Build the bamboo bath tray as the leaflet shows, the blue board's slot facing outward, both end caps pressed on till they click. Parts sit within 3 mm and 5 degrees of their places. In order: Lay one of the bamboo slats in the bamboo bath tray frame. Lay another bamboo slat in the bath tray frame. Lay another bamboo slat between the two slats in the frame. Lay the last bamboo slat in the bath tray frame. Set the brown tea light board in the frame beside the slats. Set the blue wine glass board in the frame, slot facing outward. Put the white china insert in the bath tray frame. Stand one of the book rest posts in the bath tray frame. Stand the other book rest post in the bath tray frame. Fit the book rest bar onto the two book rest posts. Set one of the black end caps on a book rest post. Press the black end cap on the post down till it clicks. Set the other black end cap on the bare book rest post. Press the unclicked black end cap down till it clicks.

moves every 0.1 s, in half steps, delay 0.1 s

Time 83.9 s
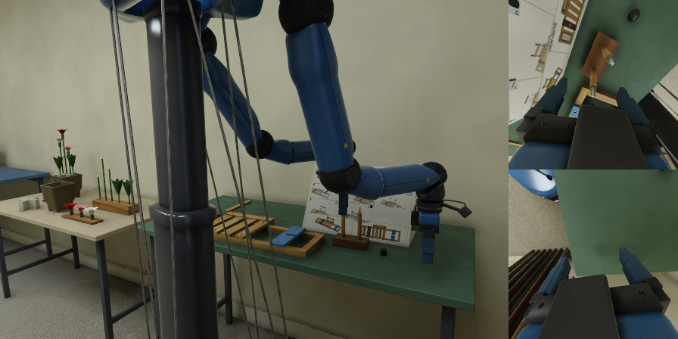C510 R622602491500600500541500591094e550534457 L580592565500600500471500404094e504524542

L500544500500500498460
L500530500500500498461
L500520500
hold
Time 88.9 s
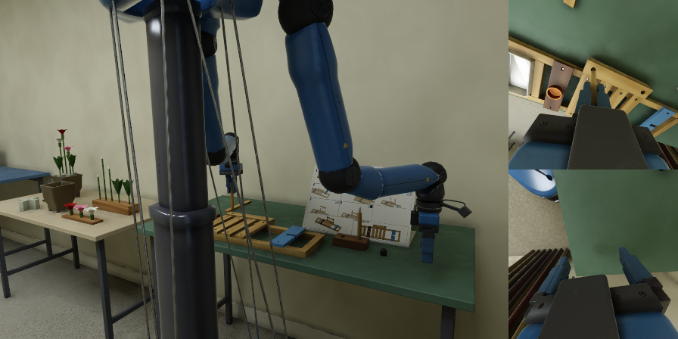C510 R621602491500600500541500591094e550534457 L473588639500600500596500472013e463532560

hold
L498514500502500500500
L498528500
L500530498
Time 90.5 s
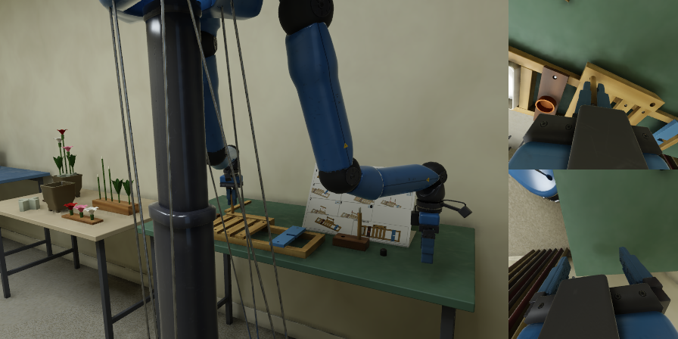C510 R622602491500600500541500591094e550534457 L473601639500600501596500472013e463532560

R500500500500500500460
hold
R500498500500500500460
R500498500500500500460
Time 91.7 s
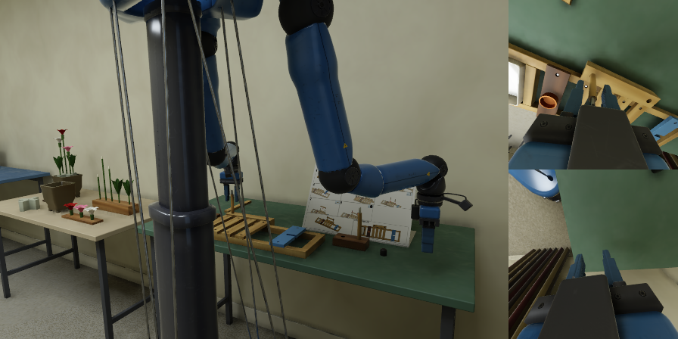C510 R622595491500600500541500591035e549534457 L473595639500600501596500472036e463532559

R500414500 L497418493498496500500
R500426500 L493440481498486500500
R500452500 L490462472498480502500
R500478500 L487476466498478502500
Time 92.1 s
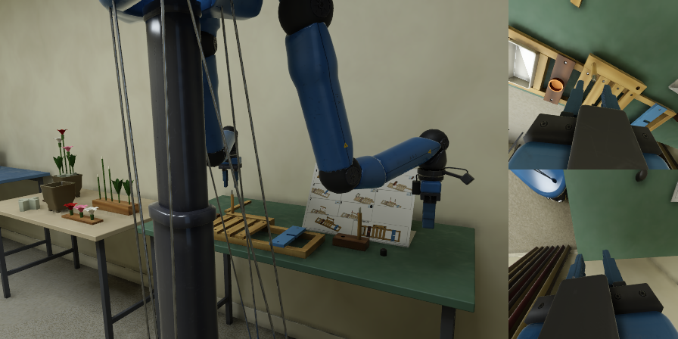C510 R621578491500600500541500591035e550534457 L472579636500600501598500479036e462532558

L490486474500482500500
L496496487
hold
L500500500498500500500
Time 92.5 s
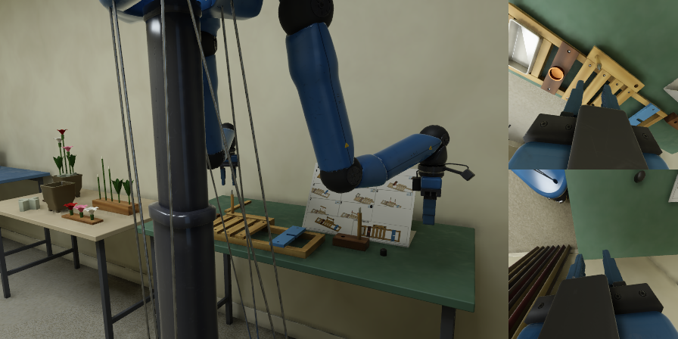C510 R621577491500600500541500591035e551534457 L471577632500600501599500488036e462534553

hold
hold
B501503500
R500500498 B503512500
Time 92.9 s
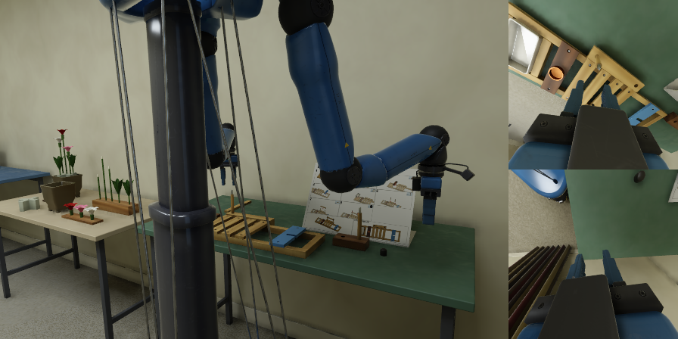C510 R621577491500600500541500591035e551534457 L471577632500600500599500489036e462534554

B506523500
B509535500
B512545501
B515553501
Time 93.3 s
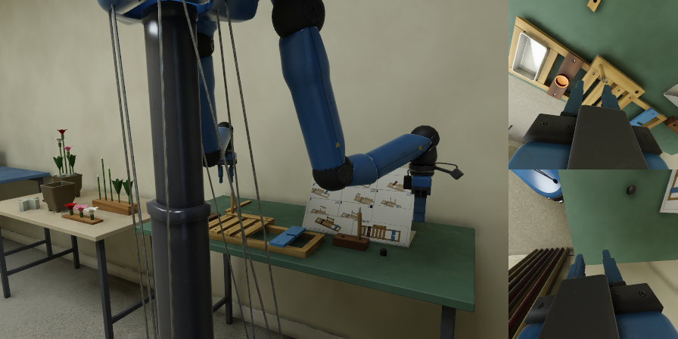C510 R617577501500600501541499591035e547534466 L466576642500600501599500488036e458534562

B516558500
B516561500
B516560500
B516558500
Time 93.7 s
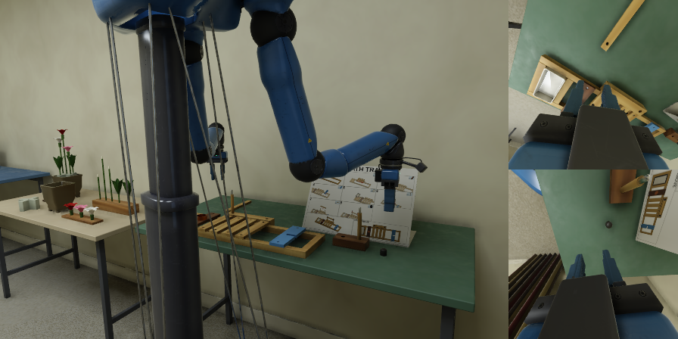C510 R605577527500600500541500591035e536534489 L454577668500600500599500489036e446534586

B514552500
B512545501
B510536501
B507525500
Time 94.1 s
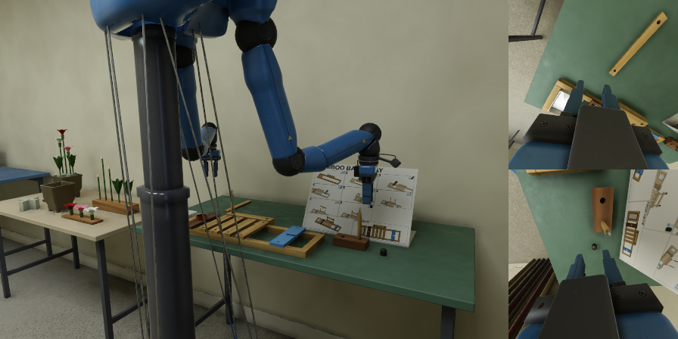C510 R595577548500600500541500591035e525534511 L444578688500600500599500489036e436534608

B503512500
hold
hold
hold
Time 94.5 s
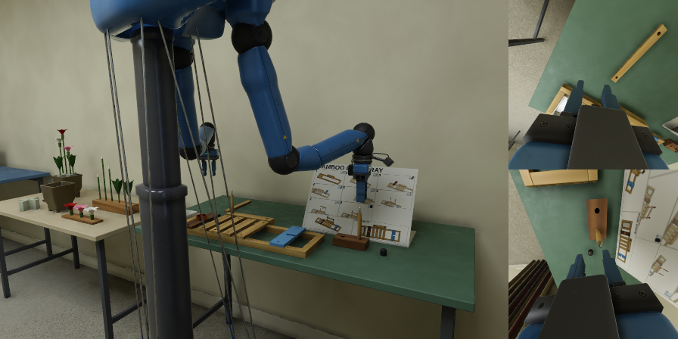C510 R593577552500600500541500591035e522534518 L442577693500600500599500489036e433534614

hold
hold
hold
hold
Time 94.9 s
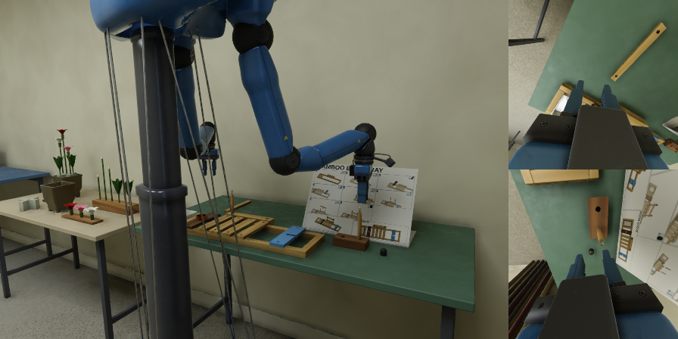C510 R593577552500600500541500591035e522534518 L442577692500600500599500489036e433534614

hold
hold
R500500498
R498504510500508500500
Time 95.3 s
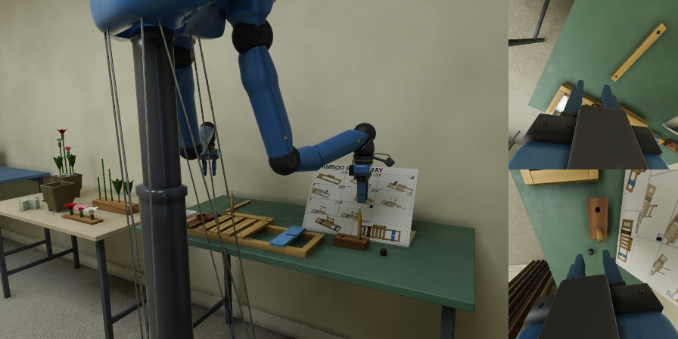C510 R593577552500600500541500591035e522534518 L442577692500600500599500489036e433534614

R496510522500514500500
R496512524500516500500
R497510518500514500500
R498506510500508500500
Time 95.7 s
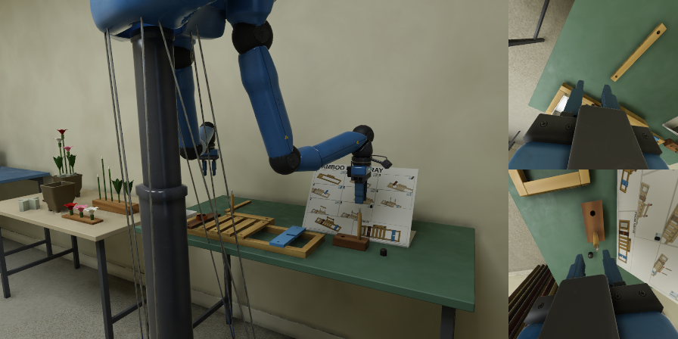C510 R593579556500600500550500587035e523534519 L442577692500600500599500489036e433534614

hold
R500500498
hold
R500504500
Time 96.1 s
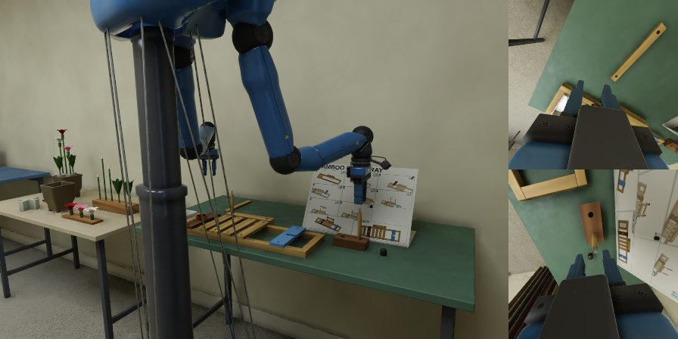C510 R593580556500600500552500585035e523533519 L442577692500600500599500489036e433534614

R502524502500502500500
R503546505500504500500
R502562502
R500568500
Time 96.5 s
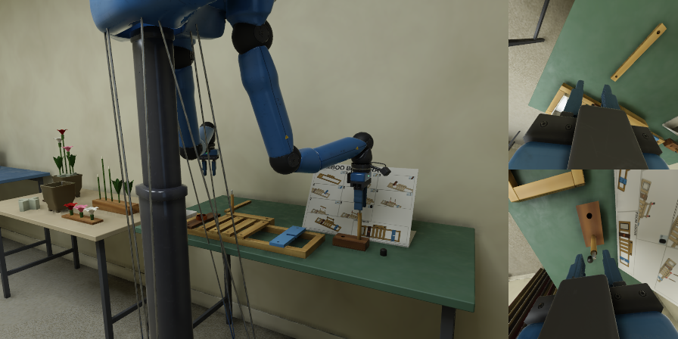C510 R593587557500600500553500585035e523533519 L442577692500600500599500489036e433534614

R500562498
R500548500
R500532500
R500520500
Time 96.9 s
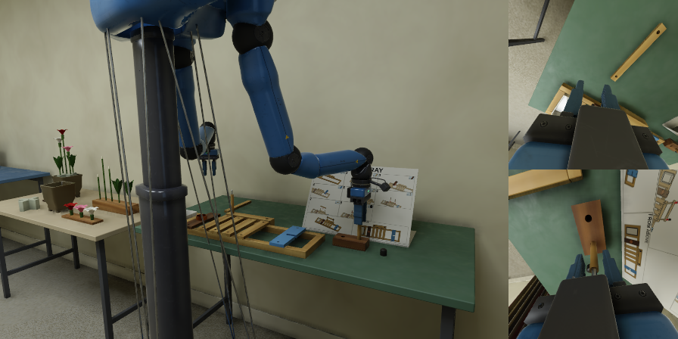C510 R593600557500600500553500585035e523533519 L442577692500600500599500489036e433534614

R500510500
R500502500
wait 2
R500498500500500500464
hold
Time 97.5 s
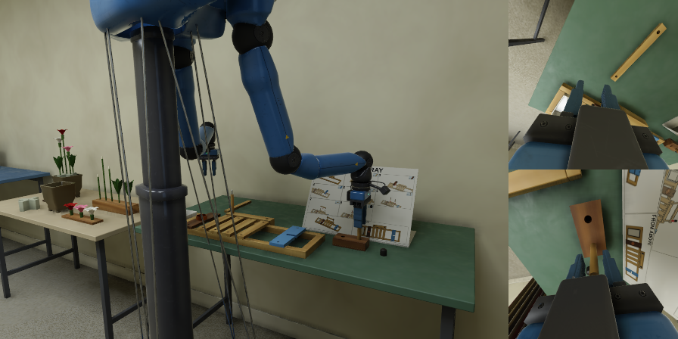C510 R593601557500600500553500585035e523533519 L442577692500600500599500489036e433534614

R500500500
hold
hold
hold
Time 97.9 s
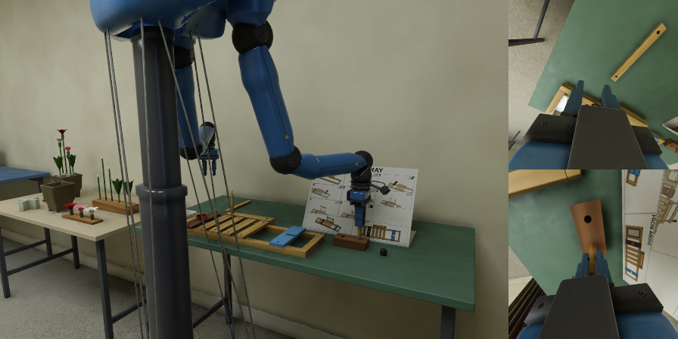C510 R593601557500600500553500585013e523533519 L442577692500600500599500489036e433534614

R500494500
R500468500
R498442500
R496436501500502500500
R491444507500506500500
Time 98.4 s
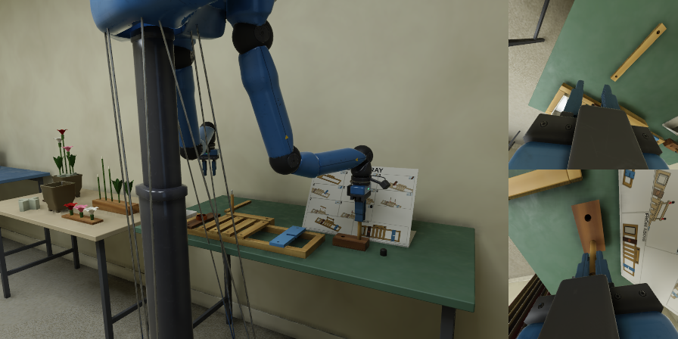C510 R593595557500600500553500585013e523534519 L442577692500600500599500489036e433534614

R470462521500514502500
R447482536500520502500
R429498551500526500500
R415506559500530500500
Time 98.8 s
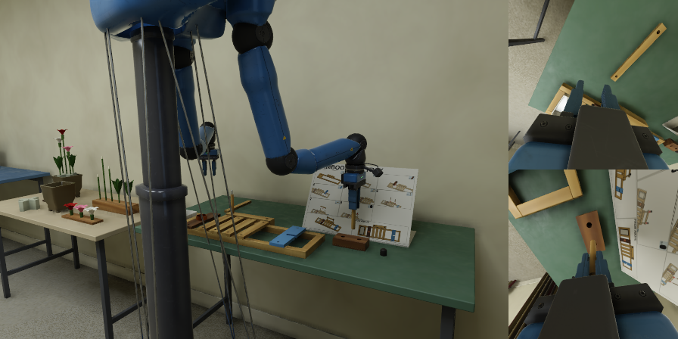C510 R587586562500600500561500579013e519534519 L442577692500600500599500489036e433534614

R409506562500532500500
R408506564502532500500
R408508564502530502500
R410506564502530502500
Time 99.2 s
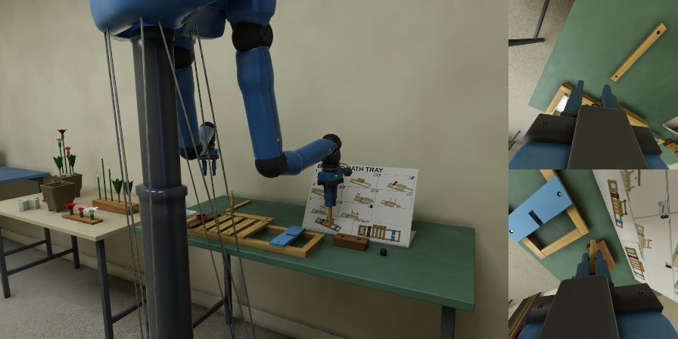C510 R568587575501600500578499562013e511536518 L442577692500600500599500489036e433534614

R408504564500532502500
R408504564500532502500
R408502564502530500500
R408498566502530500500
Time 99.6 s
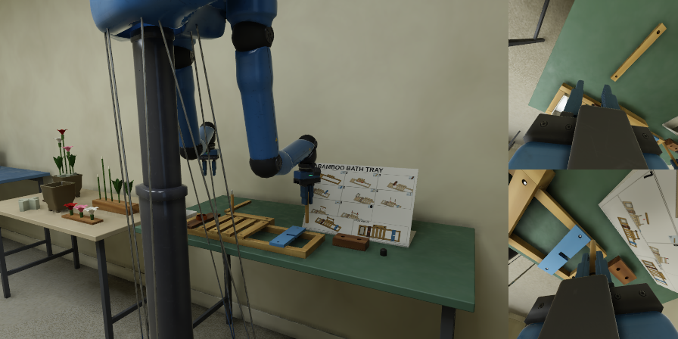C510 R548589589500600499591500542013e508536520 L442577692500600500599500489036e433534614

R408496564502532502500
R410494564502532502500
R410492564500532502500
R415492561500530500500
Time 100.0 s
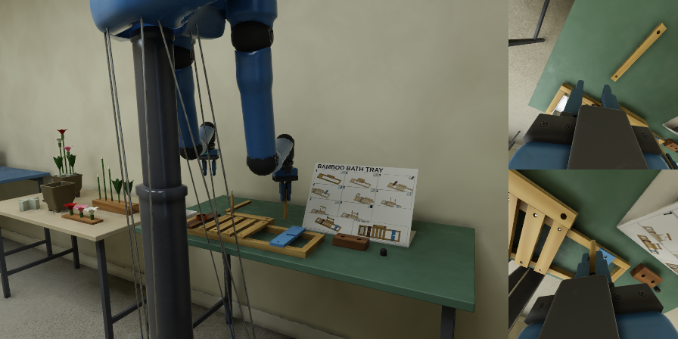C510 R528588603500600500598500519013e506535526 L442577692500600500599500489036e433534614

R431496551502526500500
R447500538502520502500
R472500520500512502500
R491498507
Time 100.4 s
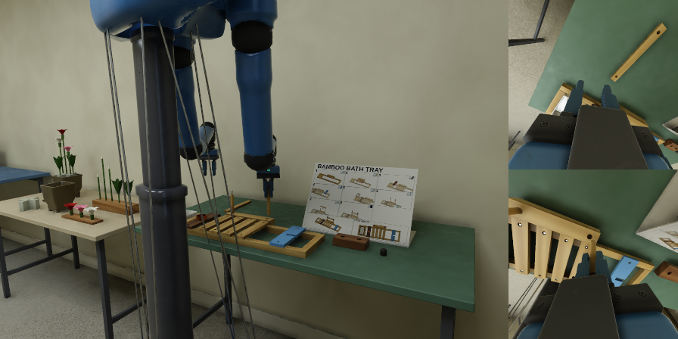C510 R512587614500600500600500500013e503533535 L442577692500600500599500489036e433534614

hold
hold
R504514503502500500500
R505528505
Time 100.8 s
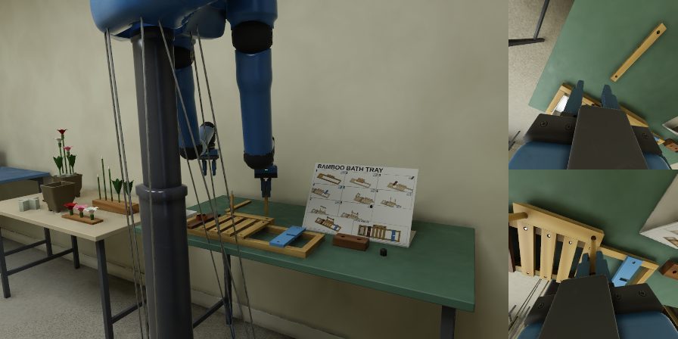C510 R511587615500600500600500498013e503533536 L442577692500600500599500489036e433534614

R504530503
R500526500
R500524498
R500524498
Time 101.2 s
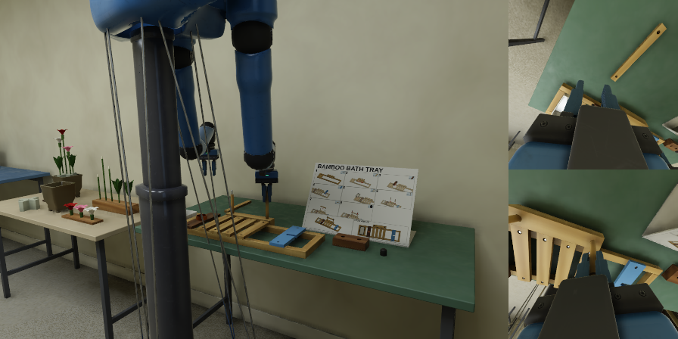C510 R512593616500600500600500498013e503532536 L442577692500600500599500489036e433534614

R500526500
R500524500
R500522500
R500518500
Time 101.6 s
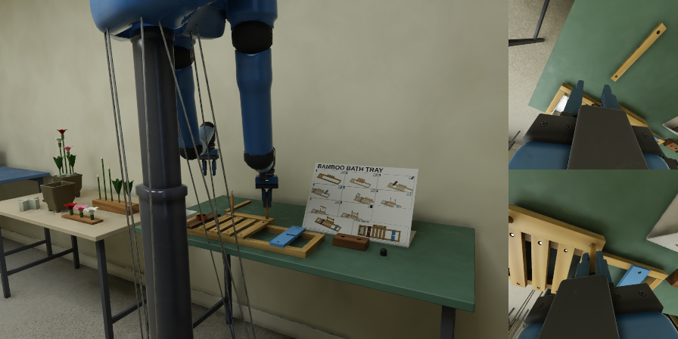C510 R512599615500600500600500498013e503532536 L442577692500600500599500489036e433534614

R500510500
hold
hold
R500502500500500500531 L500500500500500500508
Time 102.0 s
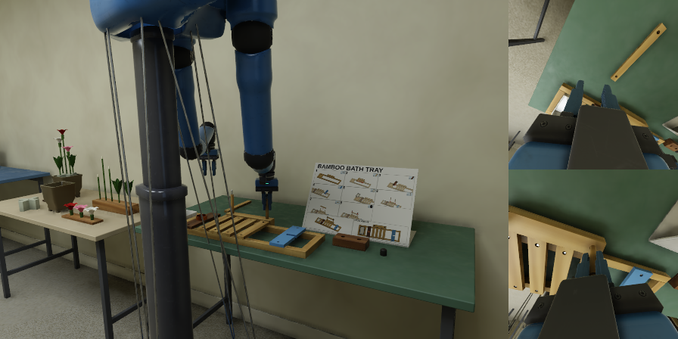C510 R512601616500600500600500498013e503532536 L442577692500600500599500489036e433534614

hold
hold
R500500500
hold
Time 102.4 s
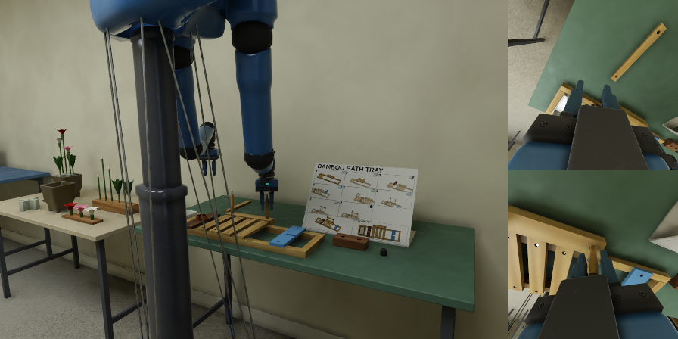C510 R512602615500600500600500498034e503532536 L442577692500600500599500489042e433534614

hold
R500484500 L514510502500504500500
R500458500 L537530508500514500500
R500436500 L559548512500522500500
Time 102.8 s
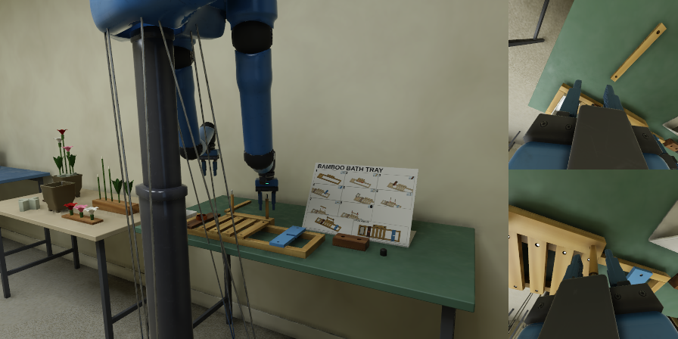C510 R512600616500600501600500498044e503532536 L443578692500600500599500488044e434534614

R500420500 L572558516500524500500
R503422496500502500500 L576564517500526500500
R505436493500504500500 L578566517502526500500
R512458478498510500500 L577566515502526498500
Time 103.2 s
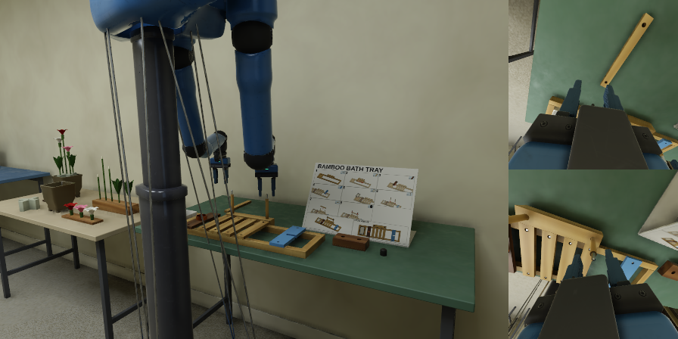C510 R512584615500600501600500497044e503533535 L458590696500600499595500470044e438532618

R524480455498516500500 L573562514500526498500
R535500435500522500500 L561556512500524500500
R544514418500526500500 L547548510502518500500
R549524413500528500500 L530534505502512498500
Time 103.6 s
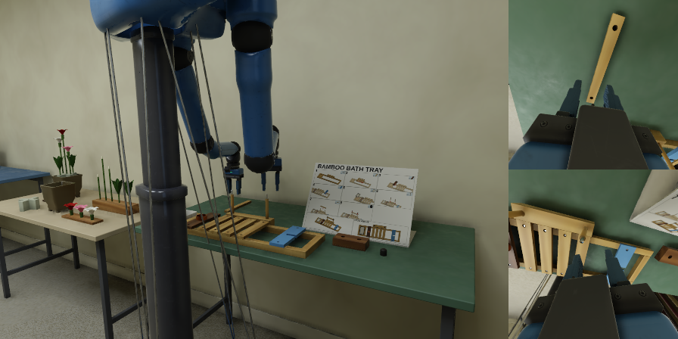C510 R517579606500600501599500486044e504535528 L473605699499600499588500453044e445528626

R549530411500528500500 L514514502500506498500
R547534411498528500500 L502502500
R545536412498528500500
R547536414500528500500
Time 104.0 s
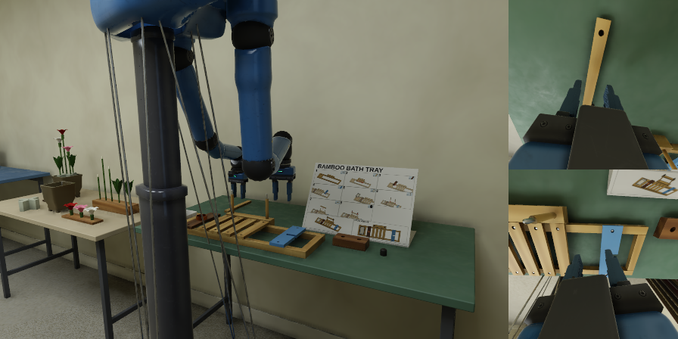C510 R527585587500600501594500465044e502537511 L477609699500600500585500448044e448526629

R548538417500528498500
R546540418498528498500
R544542420498526500500
R538542431500524500500
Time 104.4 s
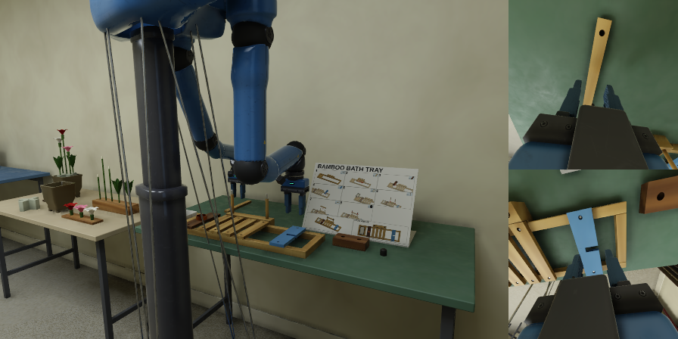C510 R537594568500600501584500446044e496537500 L477609699500600500585500448044e447526629

R529538448500520498500
R520526467498514498500
R509512485
hold
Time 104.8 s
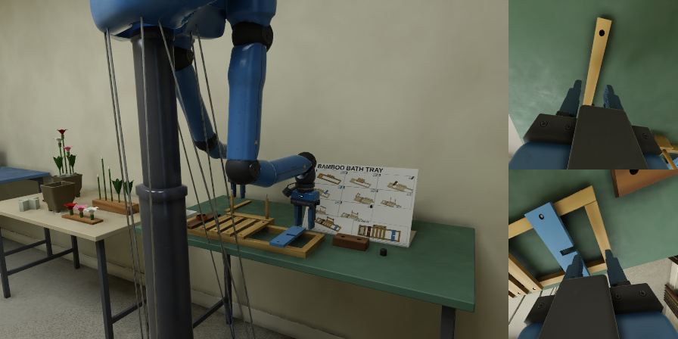C510 R544602556500600501575501434044e491536497 L477609699500600500585500448044e447526629

hold
hold
hold
L500520500
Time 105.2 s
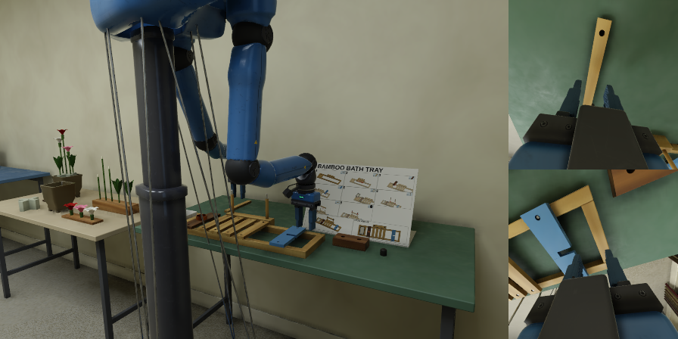C510 R544602556500600500575500433044e491536497 L477609699500600500585500448044e447526629

L498542502
L498546502
L500540502
L500532500502500500500
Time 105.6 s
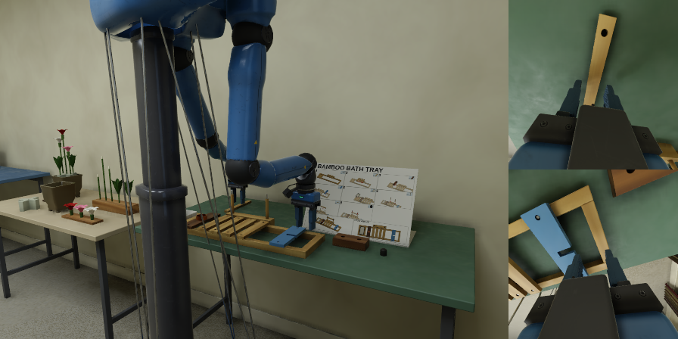C510 R544602556500600500575500433044e491536497 L477617700500600500585500448044e449524633

L500522500
L500512498
hold
hold
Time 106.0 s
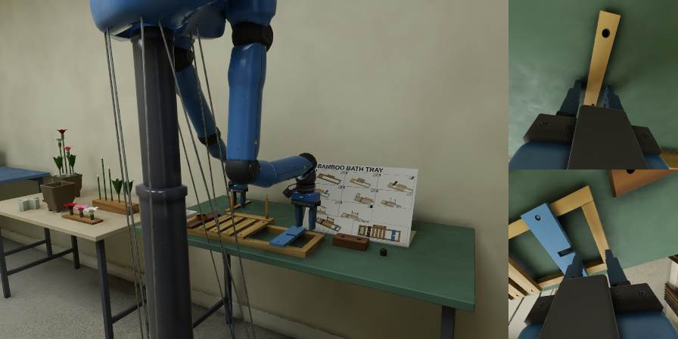C510 R544602556500600500575500433044e491536497 L477622700500600500585500448044e450522636

hold
L500500500500500500460
L500500500500500500460
L500498500500500500460
L500498500500500500466
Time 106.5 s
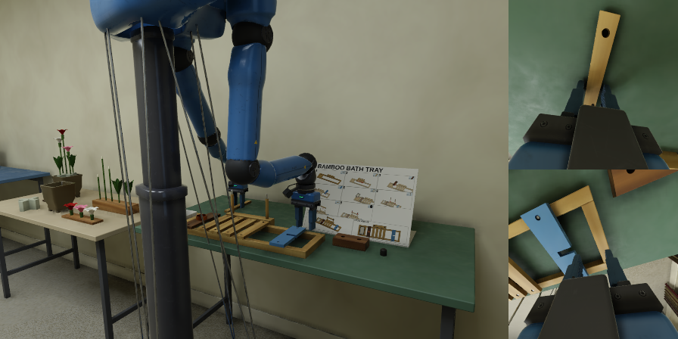C510 R544602556500600500575500433044e491536497 L477622700500600500585500448027e450522636

hold
hold
L500496500500502500500
L500474498500508500500
L502450490500516500500
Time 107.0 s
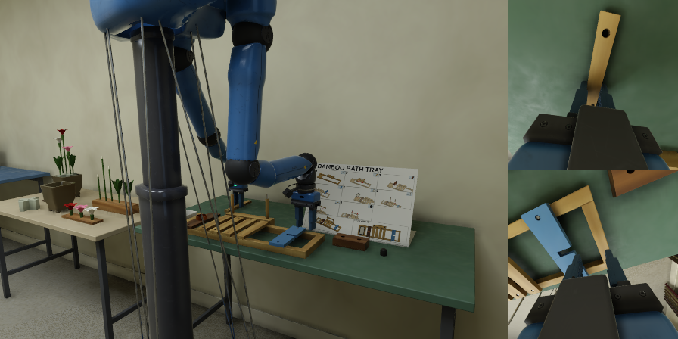C510 R544602556500600500575500433044e491536497 L477621700500600500584500446023e450522636

L504440474500524500500
L507440461500532500500
L508442453498538500500
L511446447498538500500
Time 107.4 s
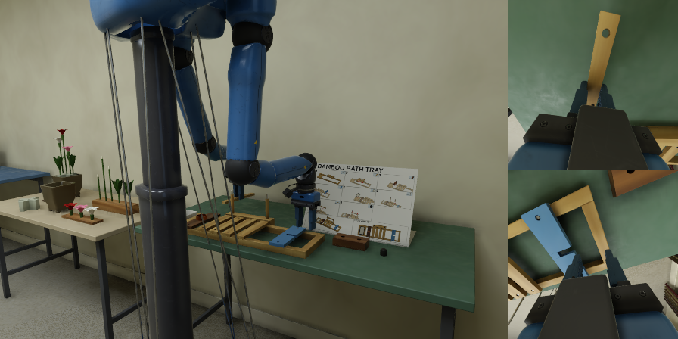C510 R544602556500600500575500433044e491536497 L478608694500600501572501431023e446529624

L513450445500538500500
L514452441500538502500
L512454439498538502500
L512458437498538500500
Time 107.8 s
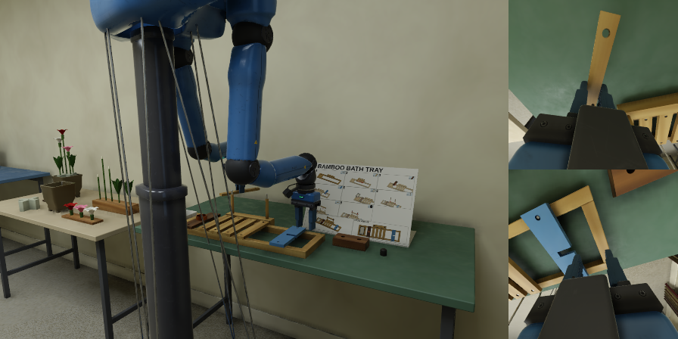C510 R544602556500600500575500433044e491536497 L481597682500600501549501413023e443533612

L513460435498538500500
L513462433498538500500
L515464434500538500500
L515466434500538500500
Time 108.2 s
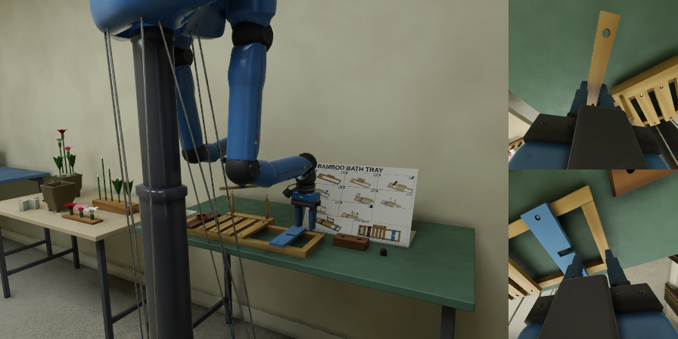C510 R544602556500600500575500433044e491536497 L484588668500600500522500403023e439536602

L515468432498536502500
L515472432498536502500
L514476429498538500500
L514478429498538500500
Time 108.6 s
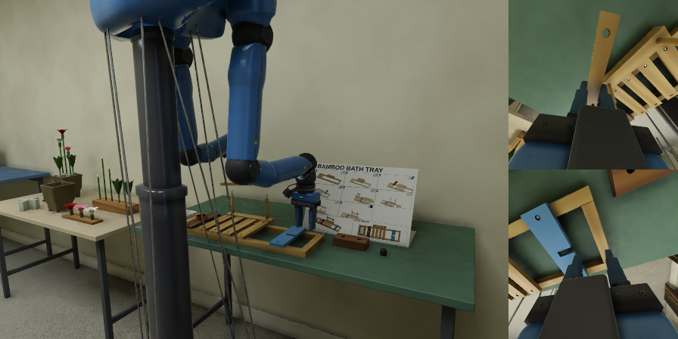C510 R544602556500600500575500433044e491536497 L487581653500600501494500400023e435537595

L516482430500538500500
L516486430500536500500
L513490431498536500500
L514496438498534500500
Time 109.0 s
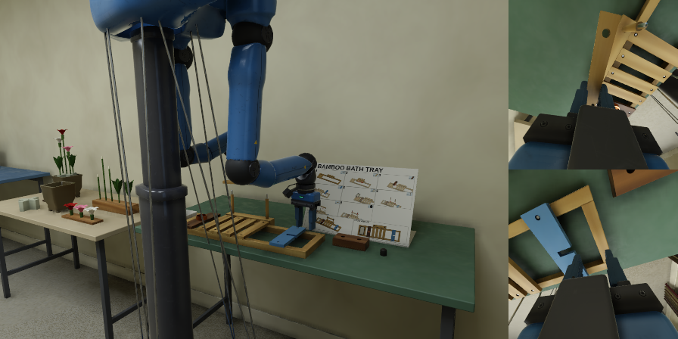C510 R544602556500600500575500433044e491536497 L490577637500600501466501406023e430537589

L512504451498528500500
L508510467498520500500
L503508484500512500500
hold
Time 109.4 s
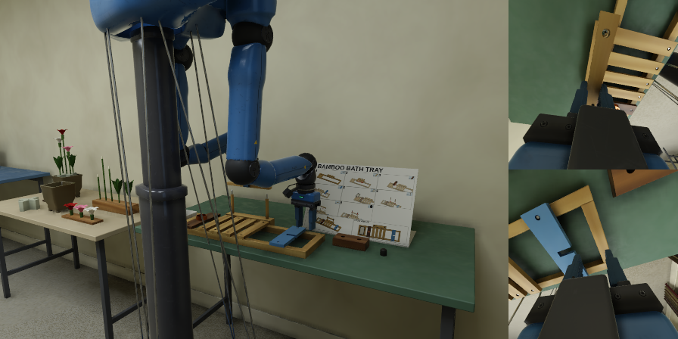C510 R544602556500600500575500433044e491536497 L492579627499600500449500414023e426537587

hold
hold
hold
L502512498
L502526498498498498500
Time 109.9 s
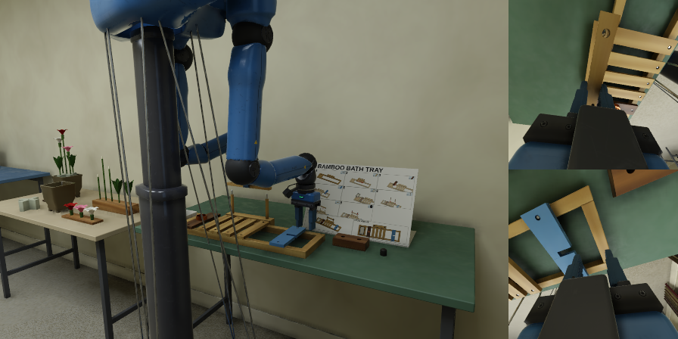C510 R544602556500600500575500433044e491536497 L492579627500600500448500415023e426537586

L500530500
L500526500
L500522500
L500522500
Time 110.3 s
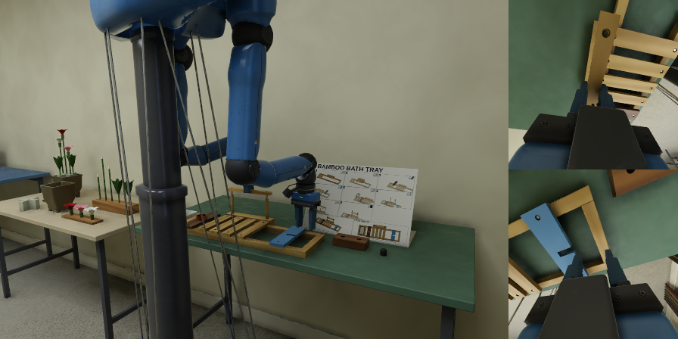C510 R544602556500600500575500433044e491536497 L492585627500600499449500414023e425537586

L500520500
L500518498
L500510498
hold
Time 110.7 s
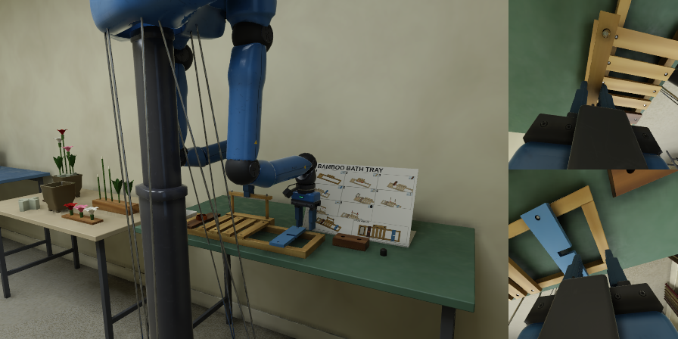C510 R544602556500600500575500433044e491536497 L493589627500600500449500414023e424537586

L498504500
hold
L500504500500500500521
hold
hold
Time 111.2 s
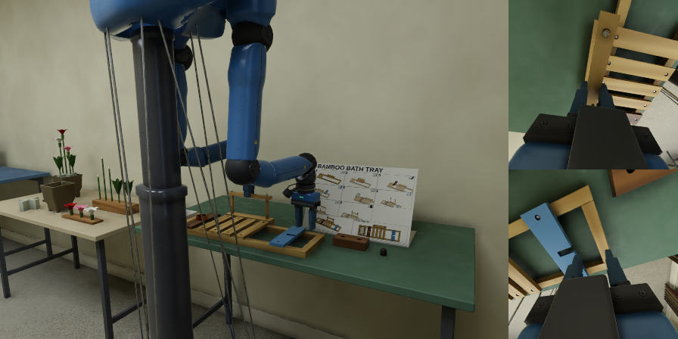C510 R544602556500600500575500433044e491536497 L493589627501600500449500414023e424537586

hold
hold
hold
R504500499500502500500 L498494500
